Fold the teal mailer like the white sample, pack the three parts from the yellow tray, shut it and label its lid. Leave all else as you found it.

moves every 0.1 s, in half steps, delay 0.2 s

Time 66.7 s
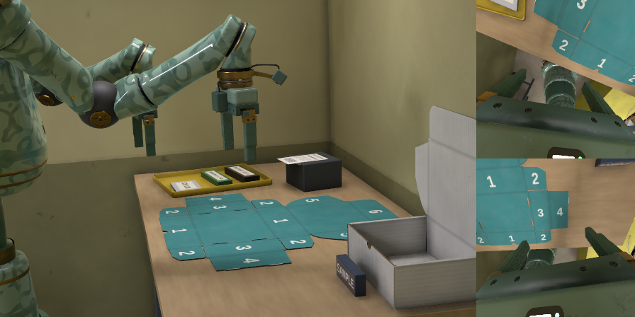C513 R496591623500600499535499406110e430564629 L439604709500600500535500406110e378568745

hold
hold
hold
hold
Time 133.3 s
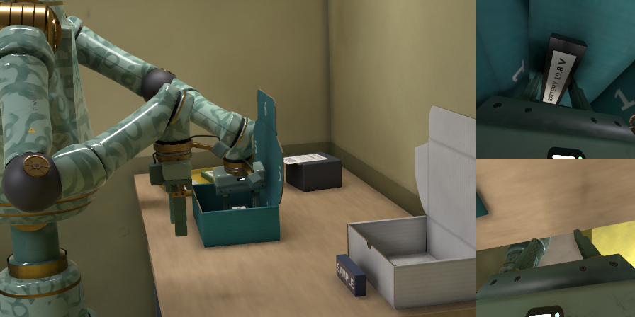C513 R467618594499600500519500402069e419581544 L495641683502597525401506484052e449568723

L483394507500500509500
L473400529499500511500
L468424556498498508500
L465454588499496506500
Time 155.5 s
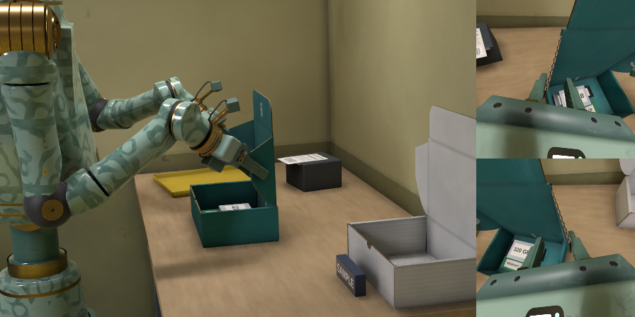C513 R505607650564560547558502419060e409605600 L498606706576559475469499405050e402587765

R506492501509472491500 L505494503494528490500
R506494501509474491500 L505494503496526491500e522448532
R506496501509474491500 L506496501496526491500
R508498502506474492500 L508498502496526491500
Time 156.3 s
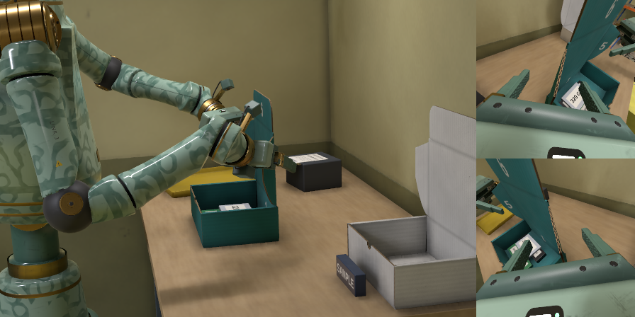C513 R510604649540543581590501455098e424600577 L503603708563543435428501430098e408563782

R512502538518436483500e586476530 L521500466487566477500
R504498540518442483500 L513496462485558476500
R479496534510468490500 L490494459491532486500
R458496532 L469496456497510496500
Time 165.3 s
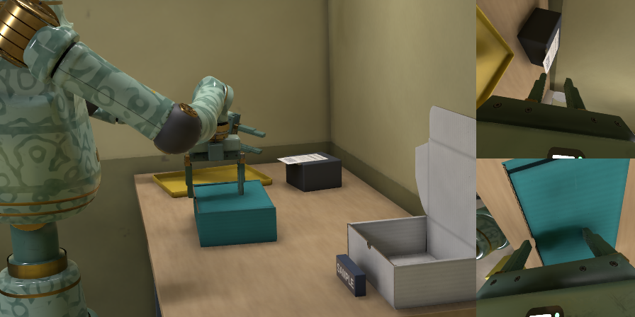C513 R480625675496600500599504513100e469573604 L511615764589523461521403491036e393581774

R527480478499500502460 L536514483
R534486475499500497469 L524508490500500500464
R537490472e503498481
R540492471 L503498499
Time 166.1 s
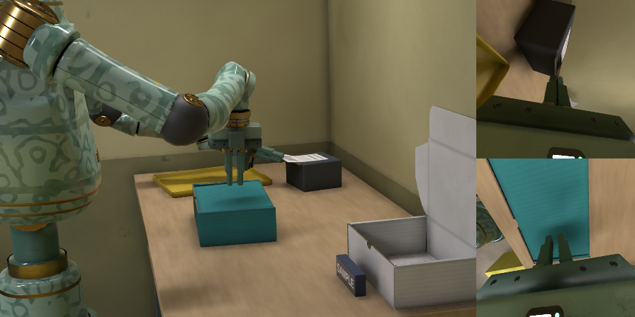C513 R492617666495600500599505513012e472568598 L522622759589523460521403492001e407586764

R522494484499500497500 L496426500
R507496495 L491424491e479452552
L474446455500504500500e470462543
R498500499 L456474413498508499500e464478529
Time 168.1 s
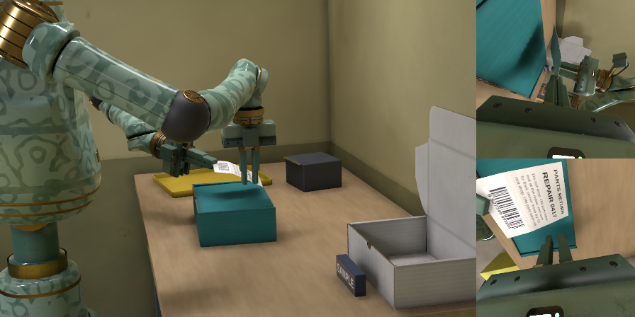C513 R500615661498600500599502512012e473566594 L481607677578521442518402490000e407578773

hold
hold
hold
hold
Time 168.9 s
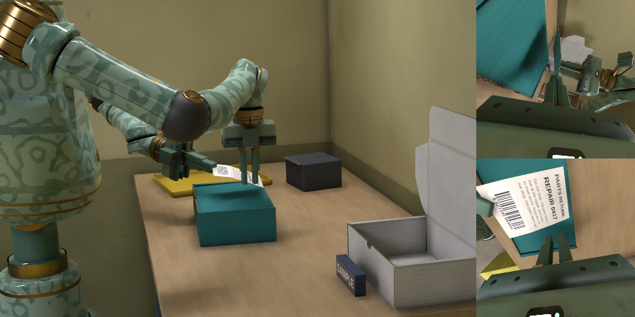C513 R500615661498600500599502512012e473566594 L481610677578521441518402490000e406578772

R491530559 L488534498
R489528571 L493526501
R492526553 L496514500
R497524528 L498504499
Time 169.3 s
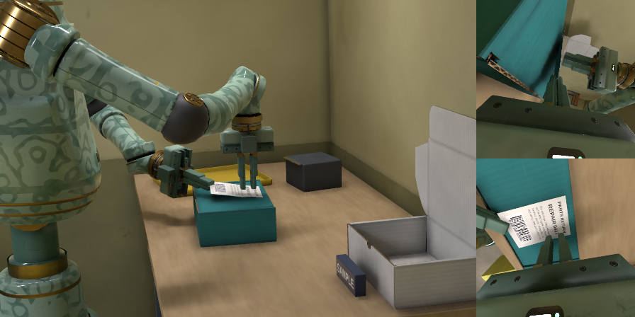C513 R498621671497600500599503511012e472568602 L479619676577520440517402490000e401584768

R498520508
R499514502 L500500500502500501512
R500512500
hold
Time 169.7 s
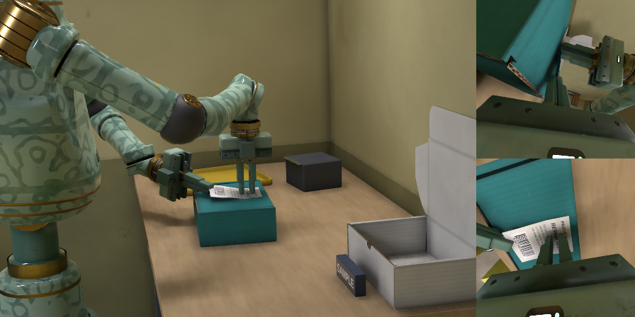C513 R498625676498600500599502511012e470569609 L479620676578520440518402490000e400585768

hold
R500506500 L496498503
R498498499 L477492517
R492488498 L457486534
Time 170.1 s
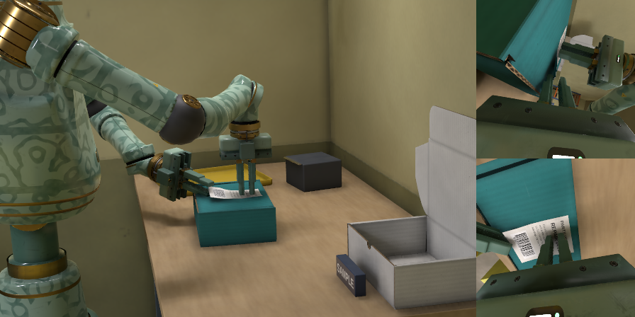C513 R497625676498600500599502511011e470570609 L479620676577521440518402490012e401585768

R466486496 L447474540
R444494495 L448458538
R454512494 L453434536503500504500
R477522497 L459422530505500507500
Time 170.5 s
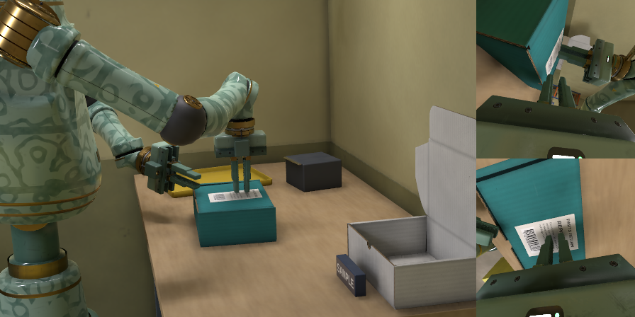C513 R493623676498600500599502511012e471570608 L470616683577521440518402489012e394581774

L475446518505500507500
hold
R496498498e497504501 L502496501
R489488499e499502497
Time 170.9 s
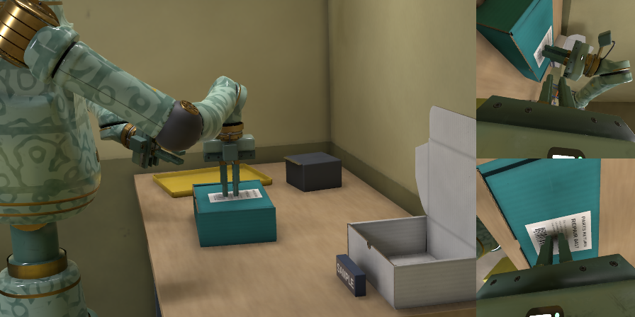C513 R489625675498600500599501511012e469572605 L463604688576526441522403486012e391569784

R466488496e497504489
R446494492
R454510494
R479520498
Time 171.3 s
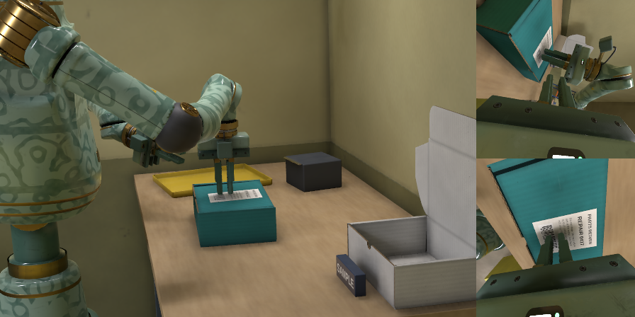C513 R484624674498600500599502511012e469573604 L463604689576526441522403486012e391569784

R496516500
hold
hold
R499480502
R500454496499500502540 L500500500500500500540
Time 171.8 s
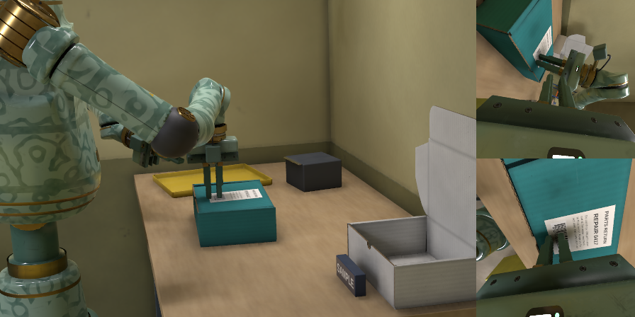C513 R479626674499600500599501511012e467574603 L463604688576526441522403486012e391568784

R508438468500500500540 L500494500500500500540
R517438439500500500540 L498490499500500500540
R521438423501500503529 L499488497500500500528
R523438422 L501488498
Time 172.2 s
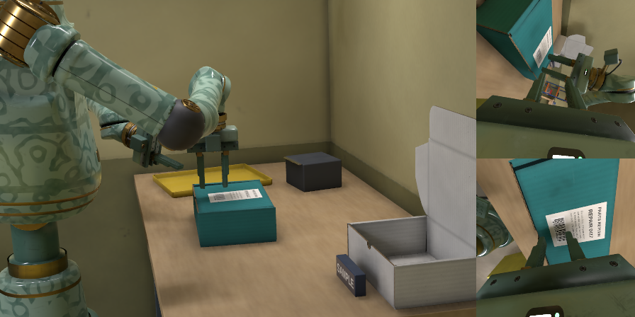C513 R480618672498600500599502511051e471570600 L463604689576526441522403487052e391568784

R522440424500500500500e510460430 L500486500
R520444429e504464437 L500488500
R512464452
R506486480
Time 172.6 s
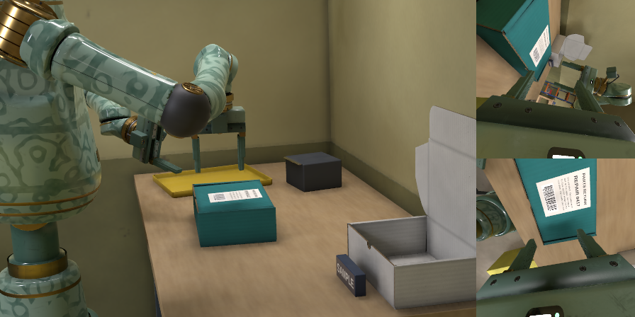C513 R485605656498600500599502511080e474561585 L463601688576526441522403487080e392567785

hold
L499498502
hold
hold
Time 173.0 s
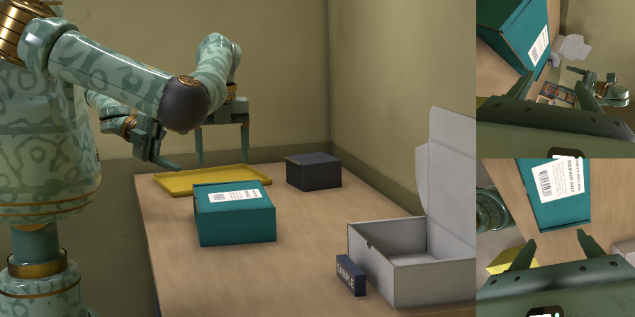C513 R486601650498600500599502511080e474558579 L463600688576526441522403487080e392567785

L499498497
hold
hold
hold
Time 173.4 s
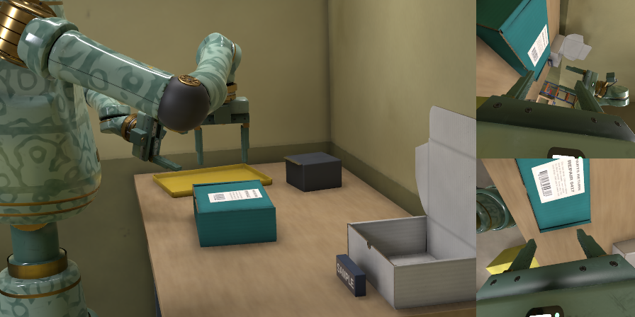C513 R486601650498600500599502511080e474558579 L463600688576526441522403487080e392567785

hold
hold
hold
hold
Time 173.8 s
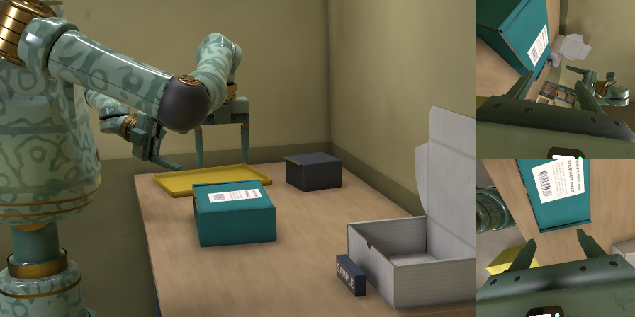C513 R486601650498600500599502511080e474558579 L463600688576526441522403487080e392567785

hold
hold
hold
hold
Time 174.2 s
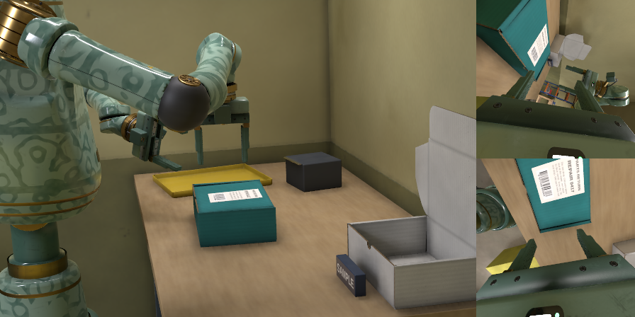C513 R486601650498600500599502511080e474558579 L463600688576526441522403487080e392567785

done
